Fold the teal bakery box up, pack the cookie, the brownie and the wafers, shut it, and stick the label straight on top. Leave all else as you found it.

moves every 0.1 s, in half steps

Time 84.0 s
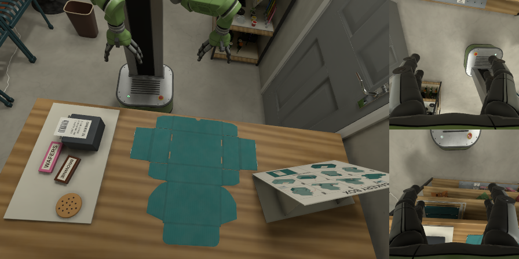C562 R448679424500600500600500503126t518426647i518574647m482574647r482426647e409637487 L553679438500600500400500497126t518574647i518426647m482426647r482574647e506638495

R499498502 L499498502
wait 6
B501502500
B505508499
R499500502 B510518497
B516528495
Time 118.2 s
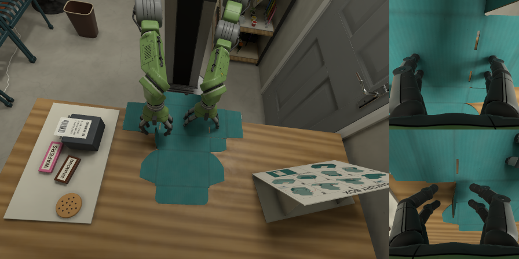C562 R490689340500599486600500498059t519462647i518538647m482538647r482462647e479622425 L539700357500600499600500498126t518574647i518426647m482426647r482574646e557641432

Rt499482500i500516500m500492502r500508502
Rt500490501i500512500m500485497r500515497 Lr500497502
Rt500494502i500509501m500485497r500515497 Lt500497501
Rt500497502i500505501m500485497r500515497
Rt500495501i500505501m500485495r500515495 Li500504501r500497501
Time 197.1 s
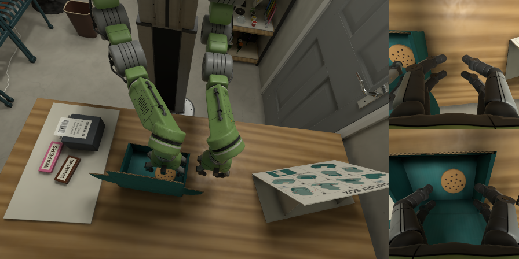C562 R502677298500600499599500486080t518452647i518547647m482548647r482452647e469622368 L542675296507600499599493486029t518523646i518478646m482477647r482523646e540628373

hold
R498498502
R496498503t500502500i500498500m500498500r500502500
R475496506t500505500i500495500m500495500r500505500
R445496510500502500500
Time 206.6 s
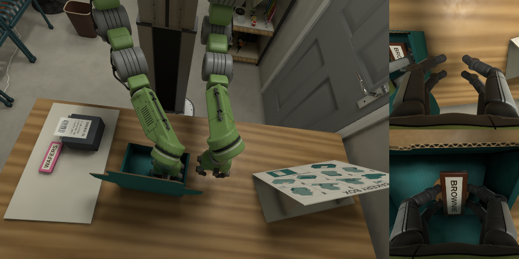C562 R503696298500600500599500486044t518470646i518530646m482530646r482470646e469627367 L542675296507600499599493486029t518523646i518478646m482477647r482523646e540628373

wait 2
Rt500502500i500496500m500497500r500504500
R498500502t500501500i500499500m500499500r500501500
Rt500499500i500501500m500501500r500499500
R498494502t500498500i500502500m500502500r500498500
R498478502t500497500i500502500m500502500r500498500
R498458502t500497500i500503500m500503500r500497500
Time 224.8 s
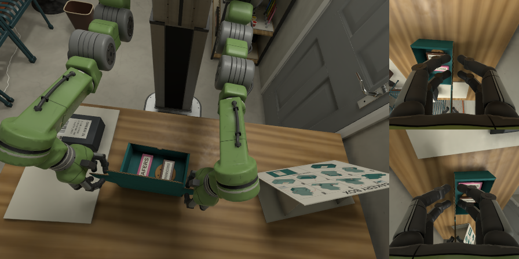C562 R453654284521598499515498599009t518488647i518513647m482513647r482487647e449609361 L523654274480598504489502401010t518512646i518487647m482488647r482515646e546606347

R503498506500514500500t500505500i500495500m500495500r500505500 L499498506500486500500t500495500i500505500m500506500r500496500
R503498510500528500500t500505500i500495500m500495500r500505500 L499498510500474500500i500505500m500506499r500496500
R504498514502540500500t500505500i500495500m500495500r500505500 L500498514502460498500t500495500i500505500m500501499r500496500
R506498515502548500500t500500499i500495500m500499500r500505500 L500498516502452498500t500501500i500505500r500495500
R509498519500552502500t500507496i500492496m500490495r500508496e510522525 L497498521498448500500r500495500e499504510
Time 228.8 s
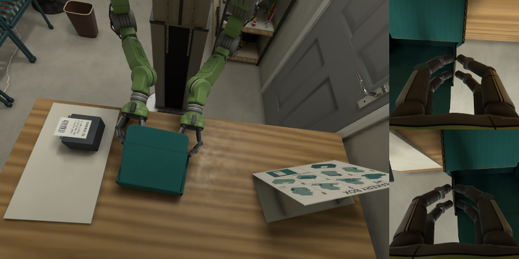C562 R467673320485530406598497483008t519487646i518510646m482512646r482488646e449653449 L520673312486530406599503486008t519513647i518490645m482488646r482511646e564657438

R496482545510500501500t500483500i500517501m500515501r500483501e484486531 L518480542510500497500t500516500i500483501m500484501r500519500
R484486533520500499500t500482500i500519501m500518500r500481501e497494523 L526484527520500495500t500517500i500480501m500481501r500520501
R477492523528498498500t500483500i500520500m500519500r500481500e510494513 L530490514527500494500t500517500i500480501m500480500r500519501e491484505
R476492516530498496500t500484500i500520500m500520500r500481500e517498504 L527494508527500494500t500517500i500480500m500480500r500518500e485492496
R480496513524498497500t500484500i500519500m500519500r500482500e518502497 L521496507524502497500t500517500i500480500m500481500r500518500e487494492
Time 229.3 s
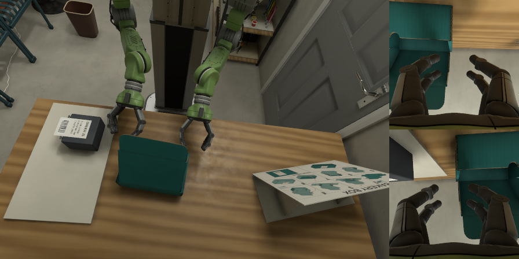C562 R463670327486546412599498483056t519463647i518535647m482535647r482464647e448651455 L526670317487546412599501486056t519537647i518465647m482464647r482536647e565653442

R489494508514500498500e510506497 L513496504514500498500t500518500i500480500m500481500r500519500e491490493
Re504500497 L504498501506500499500t500518500i500481500m500481500r500519500
Lt500515500i500483500m500483500r500517500
L500498500t500511499m500489499
hold
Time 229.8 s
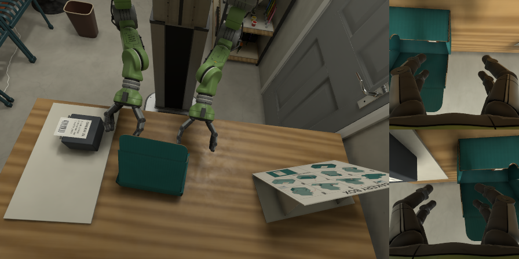C562 R462670328487552415599498483080t519452647i518548647m482548647r482452647e450651454 L528670318487552415599501486109t519563647i518437647m482437647r482562647e564651441

hold
R502500500 L500498500
R502500498 L500498498
hold
hold
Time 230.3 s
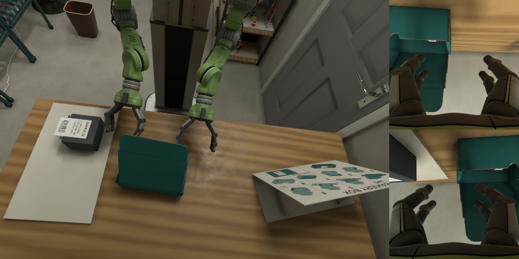C562 R462670328487552415599498483080t519452647i518548647m482548647r482452647e450651454 L528670318487551415599501486112t519564646i518437647m482436646r482563647e563651441

hold
R505500505502500500500 L515494494509498493500
R509500509504500499500 L532488485520496483500
R516502510508498499500e495508493 L549480475533494475500
R518504512510500499500 L556478466540492472500
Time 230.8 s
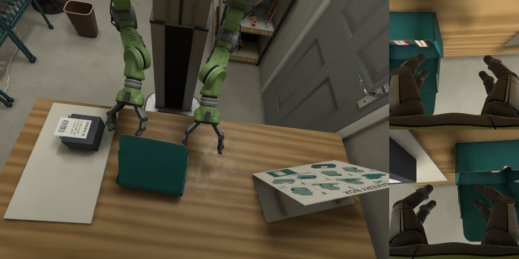C562 R465670329487555417599498484080t519452647i518548647m482548647r482452647e449651453 L535667314497565424599491488112t519564646i518437647m482436646r482563647e560650434

R524504515512500498500 L546470451539494478500
R527504518514500498500 L527464438539496488500
R531504522518500497500 L509456420538500499500
R534504524518500497500 L497448408539502507500
R534504524518498497500 L493446406538502509500
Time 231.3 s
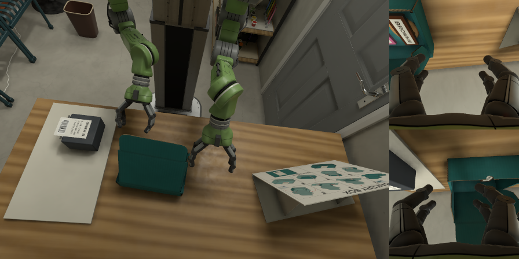C562 R471671334488564424599499483080t519452647i518548647m482548647r482452647e447651449 L539659298501585448599490486112t519564646i518437647m482436646r482563647e551638399

R531504522518498497500 L492450412536502509500
R534504524518500497500 L474458431531502508500
R536504525518500497500 L453466452525502507500
R536504527518500497500 L423476483517502504500
R536504527520500497500 L402484508510500501500
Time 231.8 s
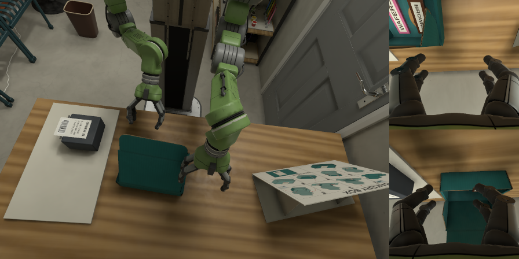C562 R481674341489576436599500483080t519452647i518548647m482548647r482452647e447650443 L527650283495596472599500483112t519564646i518437647m482436646r482563647e546617372

R534504525520500497500 L388492522508500499500
R534504525518500495500 L386494524508500499500
R531504522518500495500 L392498525508500499500
R529504520516500498500 L403500526506500499500
R527502516514500498500 L432512532504500499500
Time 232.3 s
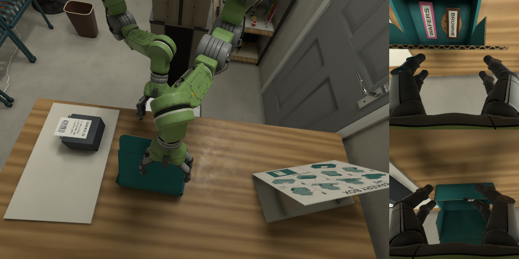C562 R489675347491585449598500483080t519452647i518548647m482548647r482452647e450648437 L500649289497598478599499483112t519564646i518436647m482436646r482563647e533611370

R522502515512498498500 L466530543
R518500514508498499500 L492550546502500502500
R514500510506500499500 L503566538
R509500507 L505576522
L503582504t500499500i500500499
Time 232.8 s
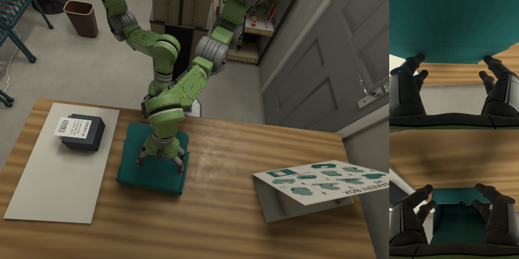C562 R492675349492588454599500483080t519452647i518548647m482548647r482452647e452646434 L498662297497598480599500484113t519565646i518436647m482436646r482563647e533619377

L500578488t500499501
L497572476e496532486
R499498490504500499500e502508498 L496558468e492524475
R497496476512500498500e525492474 L495546464
R494492458518500497500e536480453 L498524472i500501501
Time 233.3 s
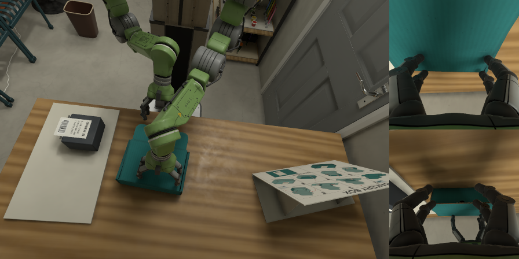C562 R492675347493590457599500483080t519452647i518548647m482548647r482452647e454646432 L497678291497598480599500484114t519565647i518435646m482436646r482563647e532625372

R492494447522500497500 L502512486i500502501
R491504451520500495500 L500496486
R492516461516500496500 L498480472t500498500
R494526473512500498500 L493474452502500500500i500503501
R497530480 L490478441506500499500t499500500i500501501
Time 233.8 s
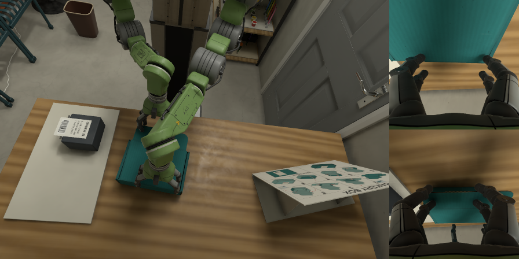C562 R490678336495596472599500483080t519452647i518548647m482548647r482452647e461643419 L496677284497598481599500484111t519563647i518436647m482436646r482563647e530620366

R499524490502500500500 L489488439508500499500t500501500
Re500502498 L490494447506500499500i500499500e480448432
L495496466504500499500e488466457
Re500500498 Le495488480
hold
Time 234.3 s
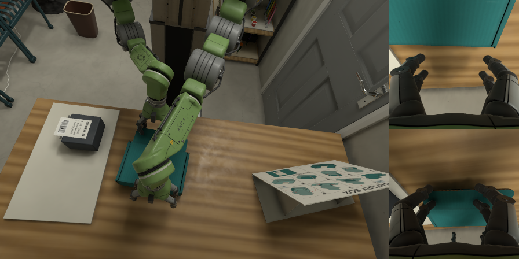C562 R490681334495596473599500483080t519452647i518548647m482548647r482452647e462644418 L494676273498599487599500483112t519564647i518436647m482436646r482563647e526609352

Rm500500499
hold
Rr500500499 L500498502
R501500504 L501500504t500504500i500496500m500496501r500505500
R503502510m500500501 L503508510t500509500i500490499m500490500r500510499
R506502515 L506516513r500510499
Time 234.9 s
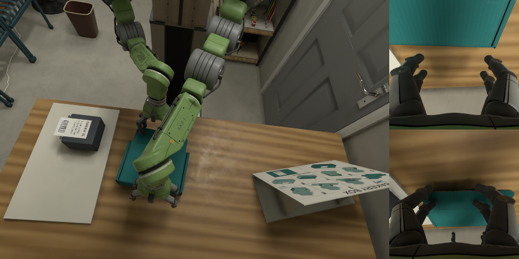C562 R490681335495596472599500483080t519452647i518548647m482548646r482452646e461644419 L494676273498599486599500483120t519568647i518432647m482431647r482568647e526610353

R506502517r500500501 L506520515t500506500i500494500r500506500
R504502516 L504520512
L503520506
R501506506502500500500 L503520504
R502522502504500499500
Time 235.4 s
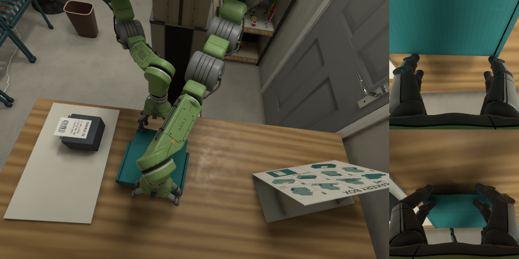C562 R491682338496596472599500483080t519452647i518548647m482548647r482452647e461644421 L495681275498599486599500483126t519574647i518425646m482426646r482574647e527614355

R502538502504500499500
R502548502504500499500 Li500501500
R501552504506500499500r500501500
R500548502506500499500 Lt500498500
R500542498506500499500r500502500
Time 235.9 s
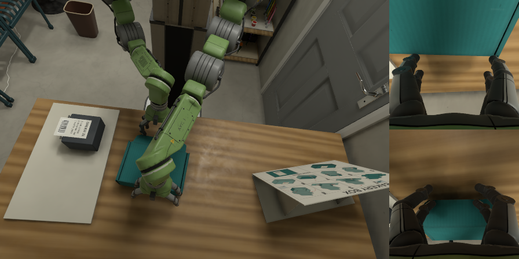C562 R491692338496597476599500483080t519452647i518548647m482548647r482451646e461647421 L495682275498599486599499484126t518575646i518426646m482426646r482574647e526614354

R499538496506500499500m500500499
R499528494 Lt500498501
R498500488498500498500
R498476484492500499500 Li500502501
R497460480490500501500 Lt500497501
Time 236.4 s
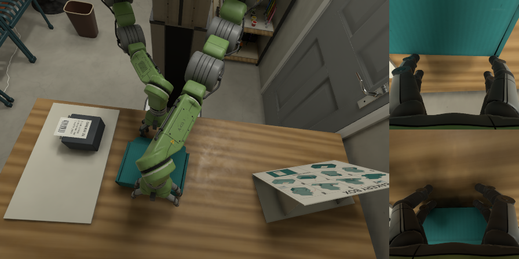C562 R491697337496597478599500483080t519452647i518548647m482548646r482453646e461648420 L495682275498599486599499484126t518575646i518426646m482426646r482574647e526614354

R497456480490500501500m500500501
R497456480490500501500 Lt500497502
R497458480490500501500
R497458482488500502500r500500501
R498460484488500502500 Lt500496501
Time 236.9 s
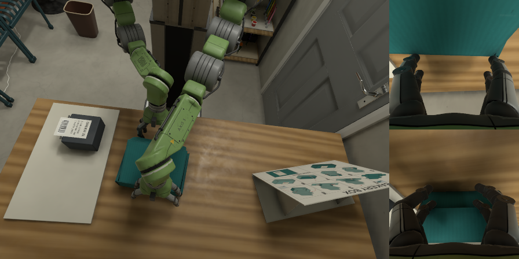C562 R490686331495595469599500483080t519452647i518548647m482548647r482453647e461646419 L495681275499599486599499484126t518575647i518426646m482426646r482574647e526614354

R497464478490500501500r500499500
R496470470 Lt501496501
R495482462502502500500
R495494462510502499500m500499500 Li500502501
R496506472518500497500 L501506506
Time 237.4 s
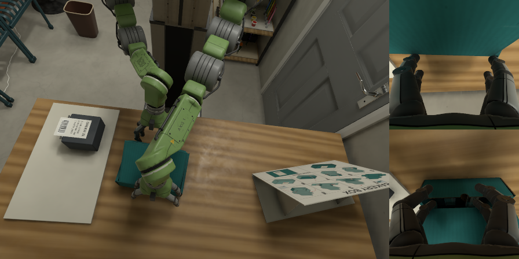C562 R489681324495595468599500483080t519452647i518548647m482548647r482452647e464644412 L495681274499599486599499484126t518574647i518426646m482426646r482574647e526614354

R497516482522500495500
R499522492522500495500
R499522496520500497500
R500514498512500498500
R500504500
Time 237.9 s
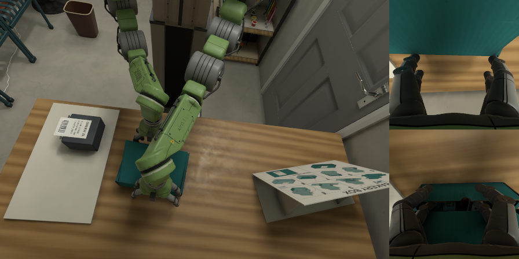C562 R488685322498599484599500483080t519452647i518548647m482548647r482451647e466641403 L495681274498599486599499484126t519574647i518426647m482426646r482574647e526614354

hold
hold
hold
R498500498502502500500r500501500 L506490501t500495501i500504501m500504501r500497500
R495502497m500500499 L512474502t500491500i500509500m500509500r500491500
R495502495502502500500 L521462517500504500500t500489500i500512500m500512500r500489500
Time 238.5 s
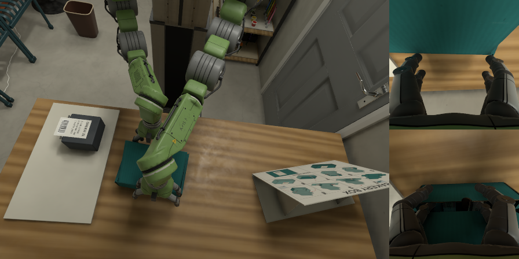C562 R488686321498599485598500483080t519452647i518548647m482548646r482452647e466640403 L496678275498599486599499484119t519567647i518432648m482432647r482568647e527613354

R497502496502502500500 L526460541t500491499i500510499m500511499r500490499
R498500498502502500500m500499500 L525464561t500493499i500510499m500511499r500490499
L519468566t500494500i500511500m500512500r500489500
R500500502m500499501 L512486553502502500500t500495500i500512500m500513500r500488500
L505502534t500494500i500512500m500513500r500488500
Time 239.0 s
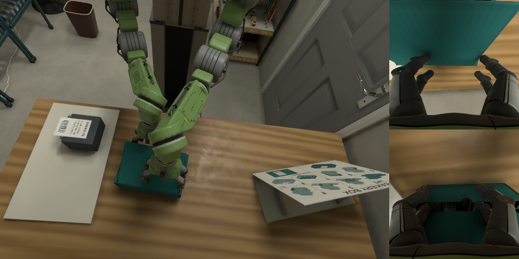C562 R487686321498599486598500482080t519452647i518548647m482549646r482453647e466640401 L501671287497599485598500482092t519556647i518448647m482450646r482551647e532618366

R500504502490500501500 L503508520t500493500i500512500m500513500r500488500
R500508502482500503500r500499500 L502508516t500492500i500512500m500513500r500488500
R501508504478502503500m500499500 L505510518t500492500i500513500m500512500r500488500
R501504504479502505500 L507514519t500491500i500513500m500512500r500488500
R501490506480502505500 L506516517t500491500i500512500m500512500r500488500
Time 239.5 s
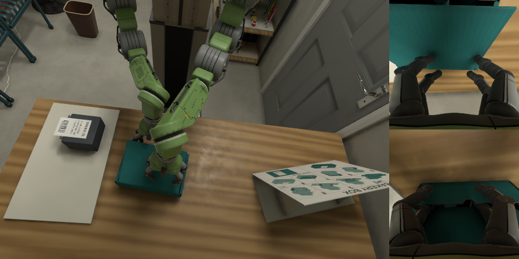C562 R487688321495596472598500482080t519452647i518548647m482548647r482452647e464645408 L501673291497599486598500482070t519544647i518458646m482468646r482534647e533620370

R503476510482500503500 L506516511t500491500i500512500m500512500r500488500
R504468514484500502500 L504520512t500489500i500512500m500505500r500489500
R505468523484500502500 L504526514t500488500i500512500m500505500r500495500
R508466539484502502500 L506532517t500488500i500512500r500495500
R512466555484502502500 L506534517t500488500i500512500
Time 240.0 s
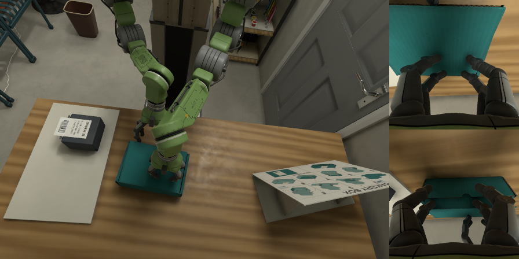C562 R488680327493591458598500481080t519452647i518548647m482547647r482452647e462646418 L502678293498599487598500482042t518528647i518470646m482478646r482523647e534623372

R514464569490500501500 L505534518t500494500i500511500r500498500
R515464577494500501500 L504526516t500495500i500505500
R513468567496500501500m500501500 L504518512i500504500
R509476551 L501506506500500500500t500490497i500512497m500513496r500487496
R506488527 L501486504t500483494i500523492m500524491r500476490
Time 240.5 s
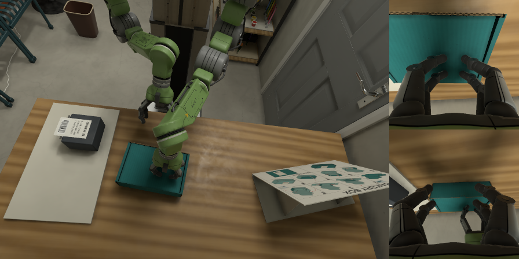C562 R491672342492588453598499482080t519452647i518548647m482548647r482452647e456645430 L502681296498599487598500482020t518518645i518482645m482484645r482516645e535626374

R503496510 L500460502t500484494i500521492m500523491
Re502498498 L502440500t500507502i500493503m500491503r500510503e497480494
L500444502
L500464502t500512504m500486505
R501498504
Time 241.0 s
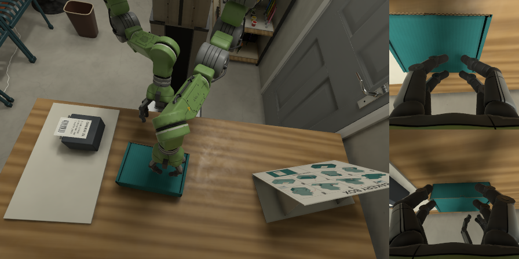C562 R491672343492588454598499482080t519452647i518548647m482548647r482452647e455644430 L502670296498599486598500482024t518520646i518481647m482481646r482520646e534622374

hold
hold
B500499500
B498492500
B495481500
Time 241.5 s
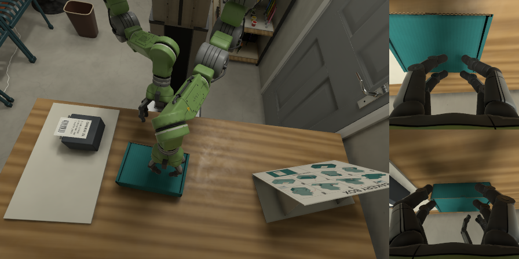C562 R491672343492589454598500482080t519452647i518548647m482548647r482452647e454644431 L501670296497599487598500482026t518521646i518480647m482480647r482521646e533622374

B491468500
B488457499
B486448499
B485442499
B484439499
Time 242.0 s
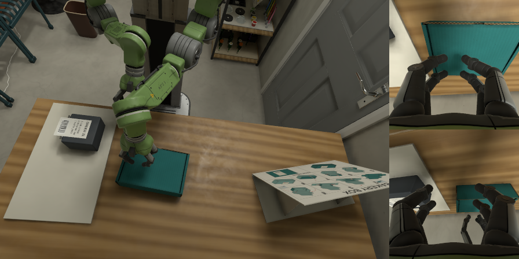C562 R468672351492588454598499481080t519452647i518548647m482548647r482452647e432644438 L479670303498599486598500481026t518521646i518480647m482480647r482521646e511622381

B484439499
B484441499
B485445500
B487453500
B490463499
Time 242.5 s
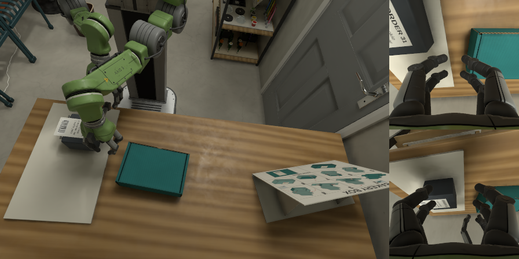C562 R437672361492588454598499481080t519452647i518548647m482548647r482452647e404644448 L447670314498599486598499481026t518521646i518480647m482480647r482521646e483622391

B493474499
B497486500
hold
hold
hold
